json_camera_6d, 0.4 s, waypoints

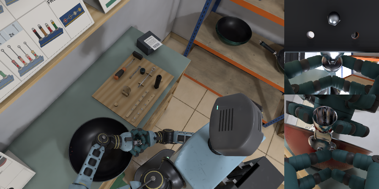R -52 236 1040, -89 2 -45, -9 -99 14, 0, tips 19 -7 109, 19 8 109, -19 6 110, -19 -7 113. L 15 227 985, 87 10 48, -14 -88 44, 20, tips 19 18 108, 19 -18 108, -19 -4 107, -19 5 107. Base. Camera 1090, 9 -46 -88
{"right": {"position": [-0.052, 0.236, 1.040], "rotation": [0.440, -0.171, -0.882, -0.095, -0.985, 0.143], "gripper": 0.000, "thumb": [0.019, -0.007, 0.109], "index": [0.019, 0.008, 0.109], "middle": [-0.019, 0.006, 0.110], "ring": [-0.019, -0.007, 0.113]}, "left": {"position": [0.015, 0.227, 0.985], "rotation": [-0.467, 0.456, 0.758, -0.143, -0.885, 0.444], "gripper": 0.020, "thumb": [0.019, 0.018, 0.108], "index": [0.019, -0.018, 0.108], "middle": [-0.019, -0.004, 0.107], "ring": [-0.019, 0.005, 0.107]}, "base": [0.000, 0.000, 0.000]}

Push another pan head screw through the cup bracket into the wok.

{"right": {"position": [-0.056, 0.236, 1.040], "rotation": [0.439, -0.168, -0.883, -0.087, -0.986, 0.145], "gripper": 0.000, "thumb": [0.019, -0.005, 0.106], "index": [0.019, 0.002, 0.105], "middle": [-0.019, 0.004, 0.109], "ring": [-0.019, -0.005, 0.111]}, "left": {"position": [0.015, 0.227, 0.985], "rotation": [-0.468, 0.455, 0.758, -0.143, -0.885, 0.444], "gripper": 0.005, "thumb": [0.019, 0.006, 0.100], "index": [0.019, 0.000, 0.094], "middle": [-0.019, 0.010, 0.094], "ring": [-0.019, -0.009, 0.093]}, "base": [0.000, 0.001, 0.000]}
